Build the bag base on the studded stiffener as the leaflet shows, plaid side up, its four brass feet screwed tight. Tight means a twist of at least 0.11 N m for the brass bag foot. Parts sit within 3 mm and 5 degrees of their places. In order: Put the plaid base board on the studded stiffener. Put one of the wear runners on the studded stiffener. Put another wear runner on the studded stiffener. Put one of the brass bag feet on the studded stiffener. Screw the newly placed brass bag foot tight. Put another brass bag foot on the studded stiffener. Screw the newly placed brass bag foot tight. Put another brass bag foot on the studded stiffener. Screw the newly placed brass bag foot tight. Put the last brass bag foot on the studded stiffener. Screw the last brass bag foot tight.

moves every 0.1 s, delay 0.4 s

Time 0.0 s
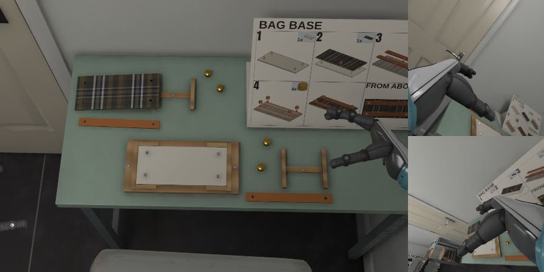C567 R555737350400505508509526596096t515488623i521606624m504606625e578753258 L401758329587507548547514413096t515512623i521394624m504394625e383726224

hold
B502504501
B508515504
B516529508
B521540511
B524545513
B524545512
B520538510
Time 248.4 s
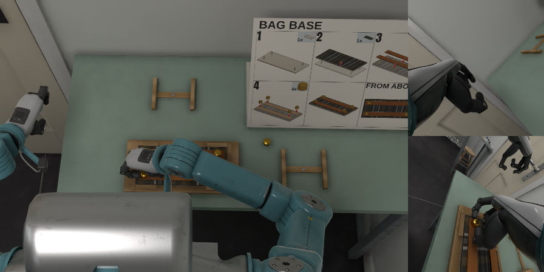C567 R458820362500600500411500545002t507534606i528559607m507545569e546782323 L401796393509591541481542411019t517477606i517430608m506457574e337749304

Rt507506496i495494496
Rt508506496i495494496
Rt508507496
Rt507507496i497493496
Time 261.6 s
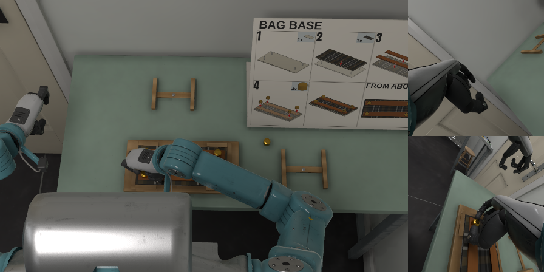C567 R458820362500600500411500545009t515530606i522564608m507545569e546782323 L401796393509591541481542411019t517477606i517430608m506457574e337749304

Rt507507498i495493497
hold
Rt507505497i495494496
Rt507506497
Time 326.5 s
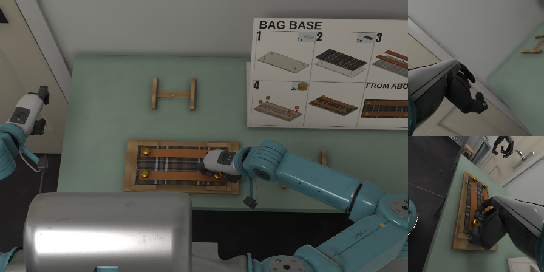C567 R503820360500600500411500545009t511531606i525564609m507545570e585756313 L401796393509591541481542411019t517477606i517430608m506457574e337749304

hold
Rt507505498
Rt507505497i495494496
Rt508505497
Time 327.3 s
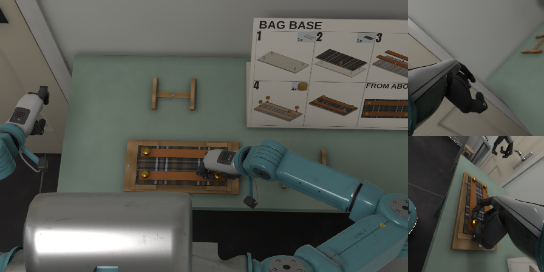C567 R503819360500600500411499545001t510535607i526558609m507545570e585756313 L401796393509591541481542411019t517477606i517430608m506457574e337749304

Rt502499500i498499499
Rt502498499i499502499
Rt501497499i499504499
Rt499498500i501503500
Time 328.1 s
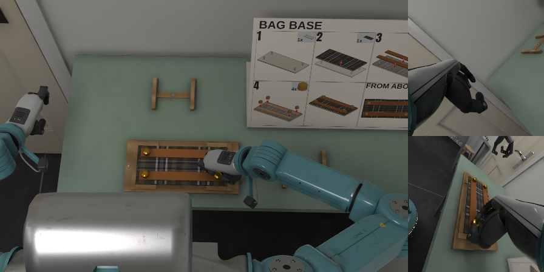C567 R503820360500600500411500545008t518531606i518563608m507545570e585756313 L401796393509591541481542411019t517477606i517430608m506457574e337749304

Rt499505500i501494499
Rt505509498i496491497
Rt507510497i494491496
Rt506506498i495493497
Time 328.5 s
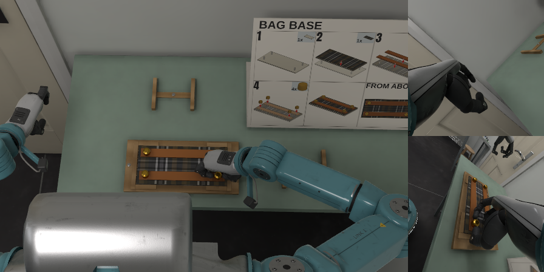C567 R503820360500600500411500545007t509531606i527562609m507545570e585756313 L401796393509591541481542411019t517477606i517430608m506457574e337749304

Rt506505498
Rt507505497i495493496
Rt507505497i495494496
Rt507506497i495494496
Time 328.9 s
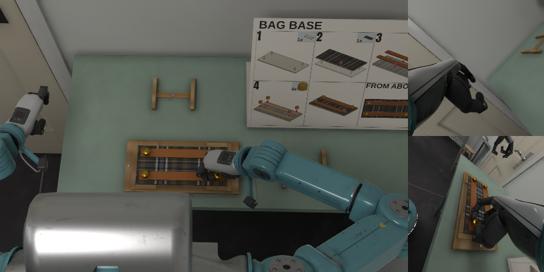C567 R503819360500600500411500545000t508536606i528557608m507545570e585756313 L401796393509591541481542411019t517477606i517430608m506457574e337749304

Rt507506496
Rt507507496i496492495
Rt506507496
hold
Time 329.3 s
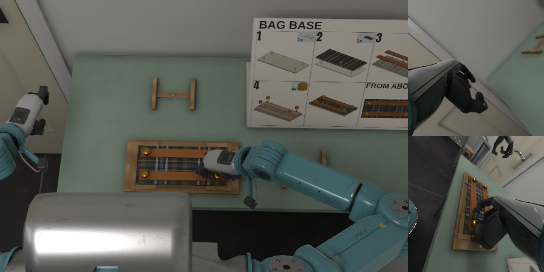C567 R503819360499600500411499545002t511534607i525559609m507545570e585756313 L401796393509591541481542411019t517477606i517430608m506457574e337749304

Rt501499500i499500499
Rt501497500i500504499
Rt500497500
Rt497498500i504502500
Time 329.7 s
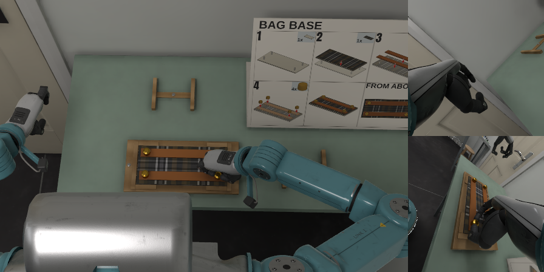C567 R503819360500600500411499545004t518533607i519561609m507545570e585756313 L401796393509591541481542411019t517477606i517430608m506457574e337749304

Rt492500500i508499500
Rt488502500i510497500
Rt489503500i508496500
Rt496505500i503495500
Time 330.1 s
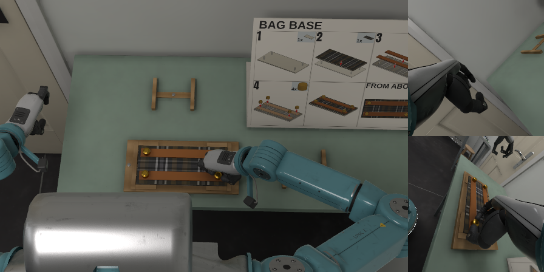C567 R503820360500600500411500545009t519531606i518564608m507545570e585756313 L401796393509591541481542411019t517477606i517430608m506457574e337749304

Rt503507499i498492498
Rt507509498i495490497
Rt507506498i495493497
hold
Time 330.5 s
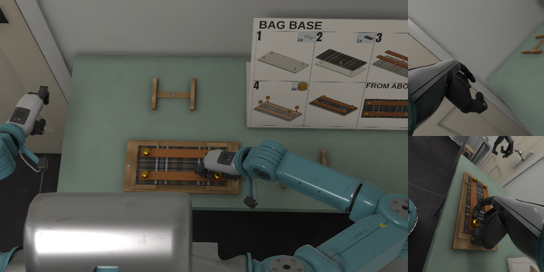C567 R503820360500600500411500545006t507532607i528562609m507545570e585756313 L401796393509591541481542411019t517477606i517430608m506457574e337749304

Rt506505497i495494496
Rt506506497i495494496
Rt507506497
Rt508506496i496494495
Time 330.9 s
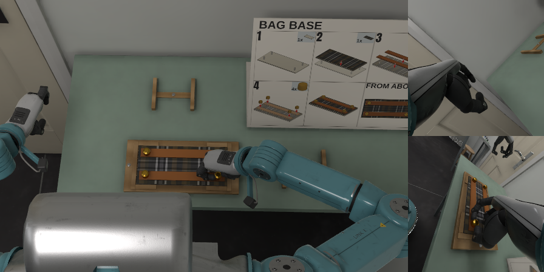C567 R503819360500600500411499545000t508536607i528557609m507545570e585756313 L401796393509591541481542411019t517477606i517430608m506457574e337749304

Rt508507496i496493495
hold
Rt505507496i497492496
Rt502499499i498499499
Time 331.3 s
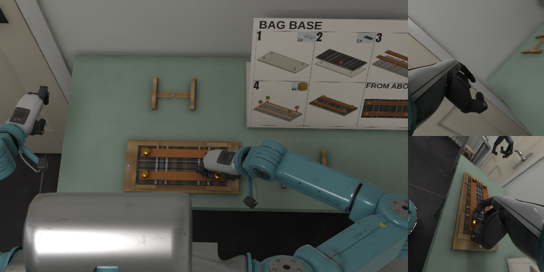C567 R503819360500600500411499545002t511534607i524559609m507545570e585756313 L401796393509591541481542411019t517477606i517430608m506457574e337749304

Rt501498499i498502499
Rt501497500i500504500
Rt498498500i502503500
Rt494499500i507501500
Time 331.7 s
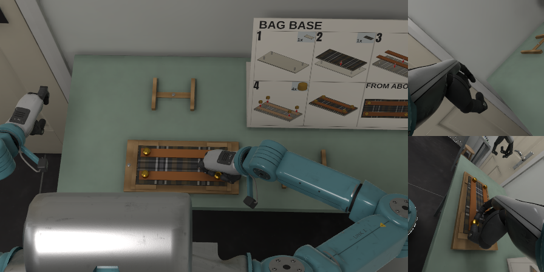C567 R503819360500600500411499545005t517533607i519561609m507545570e585756313 L401796393509591541481542411019t517477606i517430608m506457574e337749304

Rt489501500i510497499
Rt489503500i510496499
Rt493504500i504495500
Rt500506499i499493499
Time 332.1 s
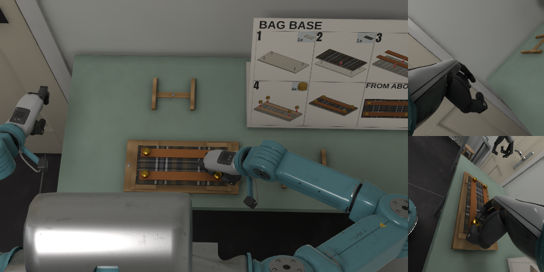C567 R503820360500600500411500545009t518530606i518564609m507545570e585756313 L401796393509591541481542411019t517477606i517430608m506457574e337749304

Rt505509498i495491497
Rt507509498i495491497
Rt507506499i496493497
R500501500t507505498
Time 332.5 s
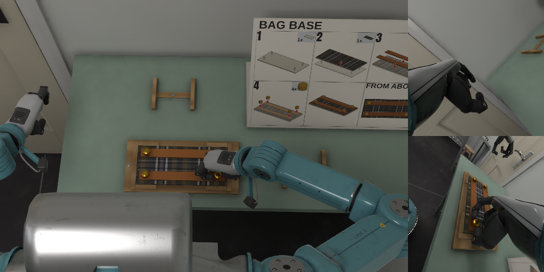C567 R503820360500600500411500545005t506533606i529561608m507545570e585756313 L401796393509591541481542411019t517477606i517430608m506457574e337749304

Rt507505497i495494496
Rt507505497i494494496
Rt508506497
Rt508506496i495493495
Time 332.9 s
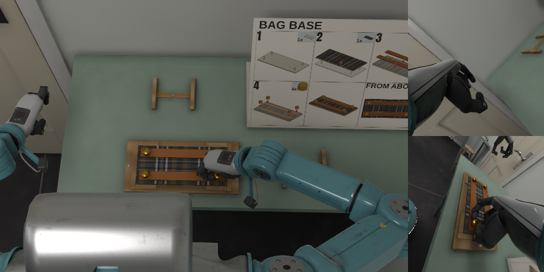C567 R503819360500600500411499545000t508536607i528557609m507545570e585756313 L401796393509591541481542411019t517477606i517430608m506457574e337749304

Rt507507496
Rt506507496i497492495
Ri499492496
Rt502498500i499501499
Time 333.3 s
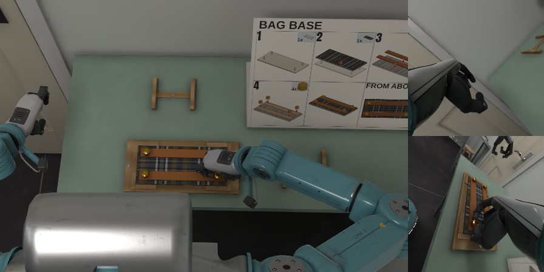C567 R503819360500600500411499545003t512534607i524559610m507545570e585756313 L401796393509591541481542411019t517477606i517430608m506457574e337749304

Rt502497500i500504500
Rt500497500i501504500
Rt496499500i505502500
Rt491500500i509499500
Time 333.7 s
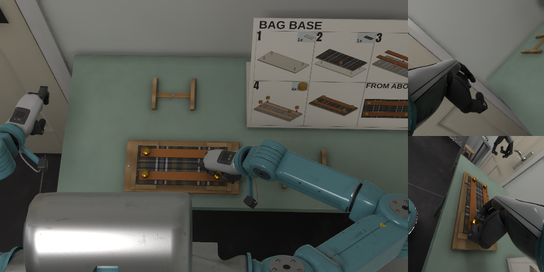C567 R503819360500600500411499545004t518533607i518560609m507545570e585756313 L401796393509591541481542411019t517477606i517430608m506457574e337749304

Rt488502500i510496500
Rt491503500i507495500
Rt497505500i501494499
Rt503508498i496492497
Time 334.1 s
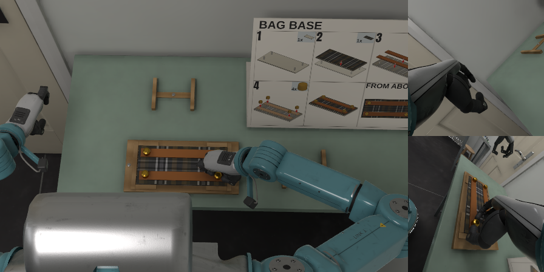C567 R503820360500600500411500545009t518530606i520564609m507545570e585756313 L401796393509591541481542411019t517477606i517430608m506457574e337749304

Rt506510497i494491496
Rt507506498
hold
Ri496493496
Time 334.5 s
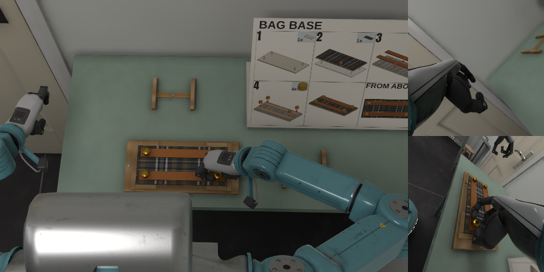C567 R503820360500600500411500545004t506533607i529559609m507545570e585756313 L401796393509591541481542411019t517477606i517430608m506457574e337749304

Rt507505497i495493496
Rt508506497i495494496
Ri495493495
Rt507507496i496493495
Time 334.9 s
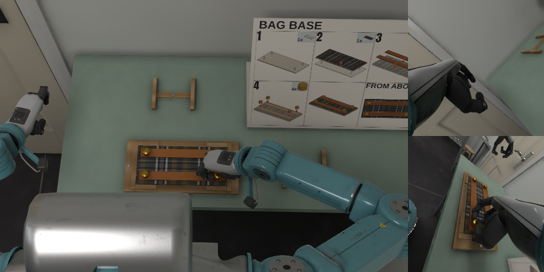C567 R503819360500600500411499545001t509536607i527558609m507545570e585756313 L401796393509591541481542411019t517477606i517430608m506457574e337749304

Rt506507496i497492495
Rt505507496
Rt501499500i498500499
Rt501498500i499503499
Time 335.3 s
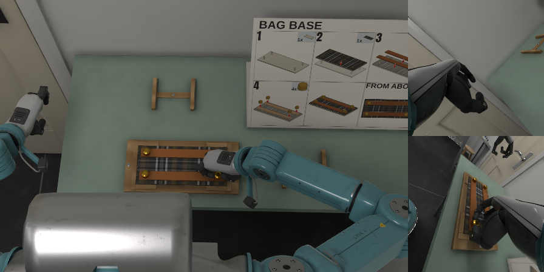C567 R503819360499600500411499545004t514534607i523560610m507545570e585756313 L401796393509591541481542411019t517477606i517430608m506457574e337749304

Rt500497500i499504499
Rt498498500i503502500
Rt492499500i507500500
Rt489501500i511497500
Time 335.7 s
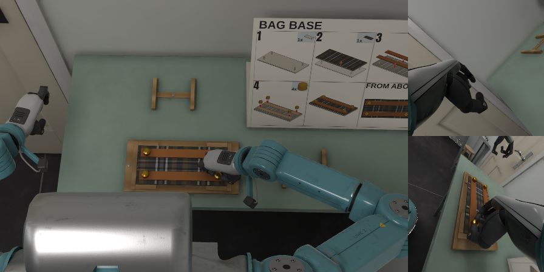C567 R503820360500600500411500545005t519533606i518561609m507545570e585756313 L401796393509591541481542411019t517477606i517430608m506457574e337749304

Rt489503500i509496500
Rt495504500i504495500
Rt501507499i498493498
Rt506509498i495490497
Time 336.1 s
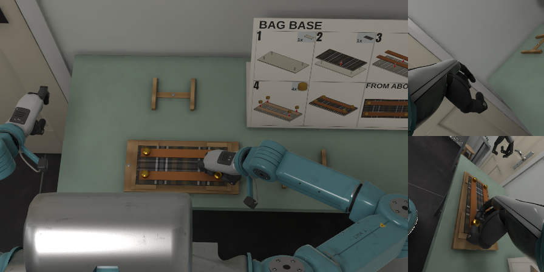C567 R503820360500600500411500545009t516530607i521564609m507545570e585756313 L401796393509591541481542411019t517477606i517430608m506457574e337749304

Rt507507498i495492497
hold
Rt507505497
Ri495494496
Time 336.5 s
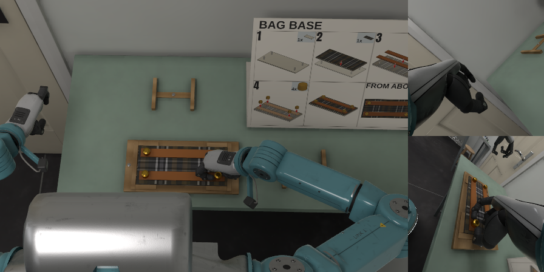C567 R503820360500600500411500545002t507535606i528558608m507545570e585756313 L401796393509591541481542411019t517477606i517430608m506457574e337749304

Rt508506497
Ri495494496
Rt508507496i496493496
Ri496493496
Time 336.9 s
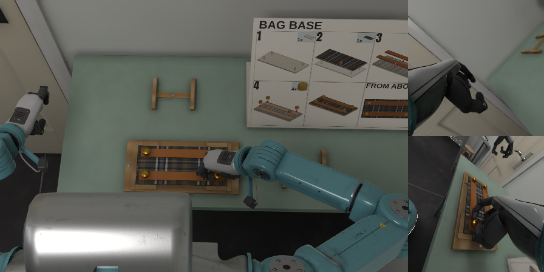C567 R503819360500600500411499545001t509535607i527557609m507545570e585756313 L401796393509591541481542411019t517477606i517430608m506457574e337749304

Rt506507496
Rt502499500i498499499
Rt501498499i499502499
Rt501497499i500504499
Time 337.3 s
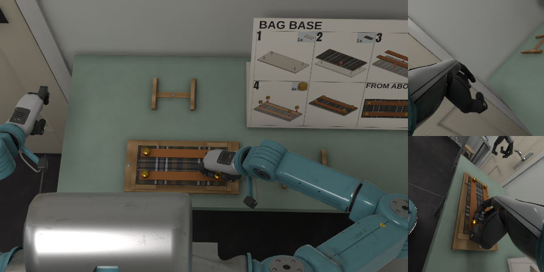C567 R503819360499600500411499545004t514534607i522560610m507545570e585756313 L401796393509591541481542411019t517477606i517430608m506457574e337749304

Rt499498499i501503499
Rt495499500i505501500
Rt490501500i509498500
Rt488502500i510496500
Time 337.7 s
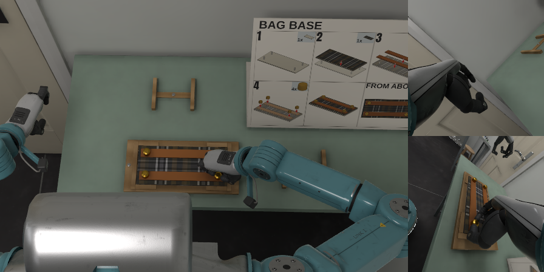C567 R503820360500600500411500545006t518532607i518562609m507545570e585756313 L401796393509591541481542411019t517477606i517430608m506457574e337749304

Rt492503501i506495500
Rt499506500i501494499
Rt504509499i496492498
Rt507510498i495491497
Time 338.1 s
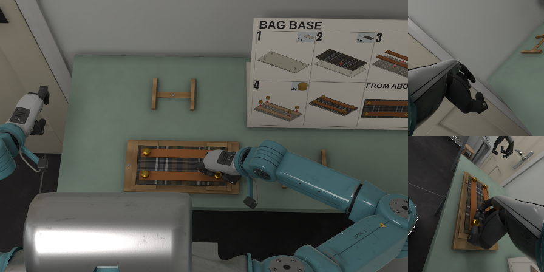C567 R503820360500600500411500545009t514530606i523564609m507545570e585756313 L401796393509591541481542411019t517477606i517430608m506457574e337749304

Rt506506498
R500501500t507505498i496494497
Rt507505497i495494496
Rt507505497i494494496
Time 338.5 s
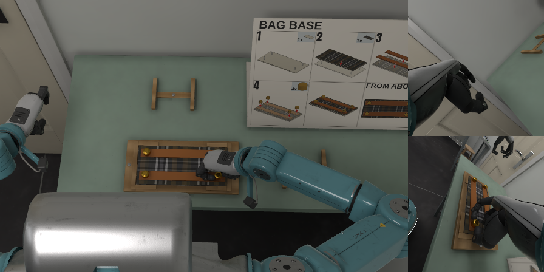C567 R503820360500600500411500545000t508536606i528557608m507545570e585756313 L401796393509591541481542411019t517477606i517430608m506457574e337749304

Rt507506496
Rt508506496i495494496
Rt507507496i496493496
Rt506507496
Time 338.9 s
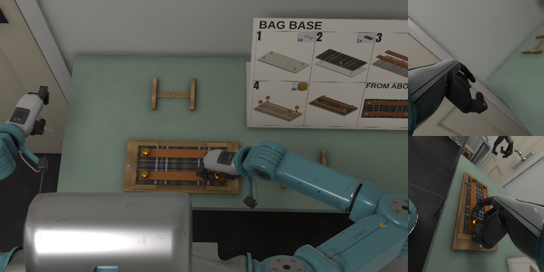C567 R503819360499600500411499545001t510535607i527557609m507545570e585756313 L401796393509591541481542411019t517477606i517430608m506457574e337749304

Rt505508496i498492496
Rt502499500i498501499
Rt501497499i498504499
Ri500504499
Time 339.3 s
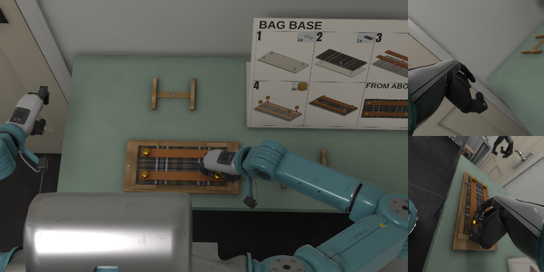C567 R503819360499600500411499545004t516533607i521560610m507545570e585756313 L401796393509591541481542411019t517477606i517430608m506457574e337749304

Rt497498500i504502500
Rt492500500i508499500
Rt488502501i510497500
Rt490503500i508496500
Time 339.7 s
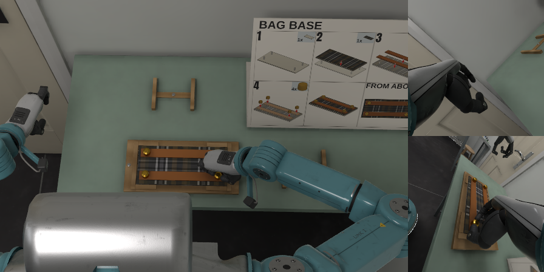C567 R503820360500600500411500545007t518532607i518562609m507545570e585756313 L401796393509591541481542411019t517477606i517430608m506457574e337749304

Rt496505500i503495500
Rt502507499i498492498
Rt506509498i495490497
Rt507507498i495493497
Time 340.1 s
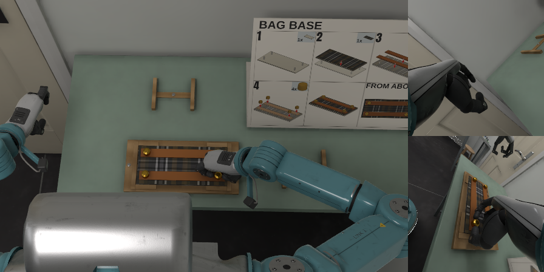C567 R503820360500600500411500545008t511531606i525563609m507545570e585756313 L401796393509591541481542411019t517477606i517430608m506457574e337749304

hold
Rt507505497
Rt508505497i496494496
Rt508505497i495494496
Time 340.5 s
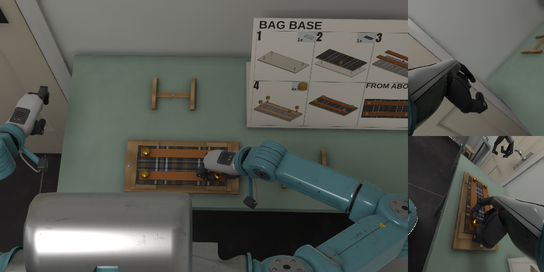C567 R503820360500600500411500545000t508536607i528556608m507545570e585756313 L401796393509591541481542411019t517477606i517430608m506457574e337749304

Rt509506496
Ri495493495
Rt508507496
Ri498492495
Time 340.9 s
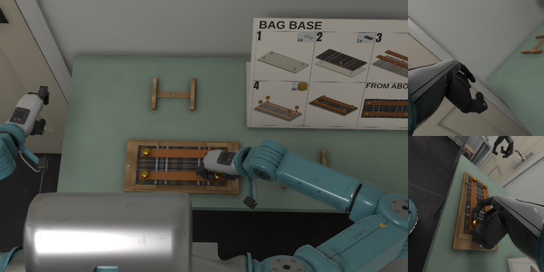C567 R503820360500600500411499545001t509535607i526558609m507545570e585756313 L401796393509591541481542411019t517477606i517430608m506457574e337749304

Rt504506497
Rt503503498i500496497
Rt503498500i499502499
Rt503497500i499504499
